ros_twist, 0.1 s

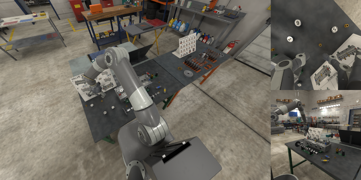R 620 236 146, -1 0 -100, 74 67 -1, 41, tips 0 -33 176, 30 124 158, 0 31 178, -30 125 157. Base. Head -26 55. Camera 5 125 959, 52 -26 -82, -44 -90 0

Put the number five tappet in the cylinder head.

twist: {linear: {x: 0.009, y: 0.250, z: -0.109}, angular: {x: -0.01, y: -0.01, z: 0.46}}
gripper: {position: 0.041}
thumb: {thumb_x: 0.000, thumb_y: 0.000, thumb_z: 0.000}
index: {index_x: 0.000, index_y: 0.000, index_z: 0.000}
middle: {middle_x: 0.000, middle_y: 0.000, middle_z: 0.000}
ring: {ring_x: 0.000, ring_y: 0.000, ring_z: 0.000}
cmd_vel: {linear: {x: 0.000, y: 0.000}, angular: {z: 0.00}}
head: {pan: 0.00, tilt: 0.00}
